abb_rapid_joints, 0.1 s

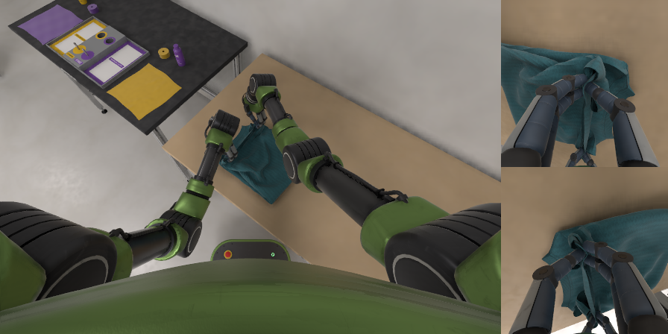R joints -17 39 45 15 -63 143, 664 -31 63, -17 -20 -97, -62 -74 26, 0, tips 0 -8 146, 12 6 148, -12 5 147. L joints -19 9 92 -23 -91 -113, 501 86 64, -17 -21 -96, 61 74 -27, 0, tips 0 7 146, 12 -5 147, -12 -5 148. Torso joints 697. Base. Head 0 66. Camera 94 0 879, 40 0 -91, 0 -100 0
T_ROB_R: MoveAbsJ [-17.4,39.0,45.1,15.0,-63.3,142.8], vmax, fine, tool0;
T_ROB_R: g_MoveTo 0.0;
T_ROB_R: Set_thumb [0.0,-7.9,146.0];
T_ROB_R: Set_index [11.5,6.1,148.0];
T_ROB_R: Set_middle [-11.5,5.5,147.1];
T_ROB_L: MoveAbsJ [-18.9,8.5,92.0,-22.7,-91.2,-112.9], vmax, fine, tool0;
T_ROB_L: g_MoveTo 0.0;
T_ROB_L: Set_thumb [0.0,7.3,146.5];
T_ROB_L: Set_index [11.5,-4.7,147.0];
T_ROB_L: Set_middle [-11.5,-5.4,147.8];
Set_torso [697.2];
Set_base [0.0,0.0,0.0];
Set_head [0.1,66.0];

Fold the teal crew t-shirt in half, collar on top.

T_ROB_R: MoveAbsJ [-17.8,40.3,43.6,11.5,-67.0,144.5], vmax, fine, tool0;
T_ROB_R: Set_thumb [0.0,18.1,130.9];
T_ROB_R: Set_index [11.5,-15.3,136.4];
T_ROB_R: Set_middle [-11.5,-14.6,136.2];
T_ROB_L: MoveAbsJ [-17.4,8.9,92.0,-18.3,-93.1,-114.4], vmax, fine, tool0;
T_ROB_L: Set_thumb [0.0,-19.4,130.4];
T_ROB_L: Set_index [11.5,14.3,136.3];
T_ROB_L: Set_middle [-11.5,15.9,136.3];
